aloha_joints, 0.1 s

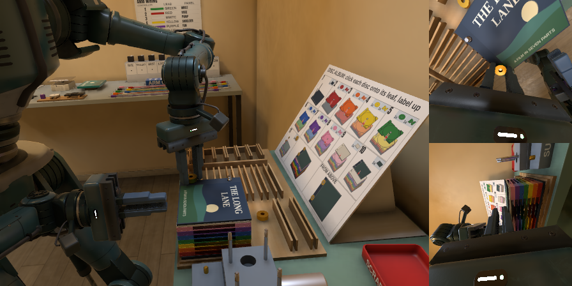R joints 30 31 -101 115 111 76 4, 356 -7 108, 93 36 1, 5 -10 -99, 8. L joints 69 35 -86 115 71 -89 42, 375 99 108, 0 -1 -100, -60 -80 0, 22. Torso joints 404. Base. Camera 603 -435 421, -28 88 -39, 96 29 -5
[1.199, 0.614, -1.498, 1.999, 1.233, -1.556, 0.729, 0.20, 0.524, 0.542, -1.771, 1.999, 1.937, 1.319, 0.078, 0.08, 0.404, 0.000, 0.000, 0.000]

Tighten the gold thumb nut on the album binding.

[1.243, 0.613, -1.548, 2.003, 1.250, -1.525, 0.250, 0.00, 0.524, 0.543, -1.771, 2.000, 1.937, 1.319, 0.078, 0.08, 0.404, 0.000, 0.000, 0.000]
